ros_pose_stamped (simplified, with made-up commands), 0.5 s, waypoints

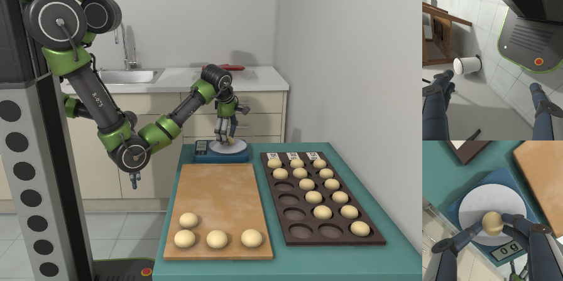R 500 46 911, 0 0 -100, -57 -82 0, 30, tips 0 -25 145, 12 23 146, -12 23 146. L 147 130 713, 16 -63 -76, -19 74 -65, 126, tips 0 75 145, 12 -74 147, -12 -74 147. Base. Camera 383 -1051 1351, 5 93 -38, 100 -6 -2
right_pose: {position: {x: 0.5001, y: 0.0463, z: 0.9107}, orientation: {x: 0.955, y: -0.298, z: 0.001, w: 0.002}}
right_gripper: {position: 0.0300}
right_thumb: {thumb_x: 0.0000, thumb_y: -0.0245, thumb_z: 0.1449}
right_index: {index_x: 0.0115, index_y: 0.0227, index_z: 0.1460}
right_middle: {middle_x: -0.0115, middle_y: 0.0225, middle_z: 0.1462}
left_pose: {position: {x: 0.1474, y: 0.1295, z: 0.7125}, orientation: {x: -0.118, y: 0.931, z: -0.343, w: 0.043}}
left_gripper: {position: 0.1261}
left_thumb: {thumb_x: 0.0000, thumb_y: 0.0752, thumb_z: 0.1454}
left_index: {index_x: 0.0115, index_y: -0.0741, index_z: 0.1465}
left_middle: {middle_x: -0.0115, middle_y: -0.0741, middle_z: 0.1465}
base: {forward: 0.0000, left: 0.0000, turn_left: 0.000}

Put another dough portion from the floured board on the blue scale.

right_pose: {position: {x: 0.4999, y: 0.0458, z: 0.9093}, orientation: {x: 0.955, y: -0.298, z: 0.001, w: 0.002}}
right_gripper: {position: 0.0333}
right_thumb: {thumb_x: 0.0000, thumb_y: -0.0266, thumb_z: 0.1449}
right_index: {index_x: 0.0115, index_y: 0.0251, index_z: 0.1462}
right_middle: {middle_x: -0.0115, middle_y: 0.0249, middle_z: 0.1463}
left_pose: {position: {x: 0.1474, y: 0.1297, z: 0.7125}, orientation: {x: -0.119, y: 0.931, z: -0.343, w: 0.042}}
base: {forward: 0.0001, left: 0.0001, turn_left: 0.000}
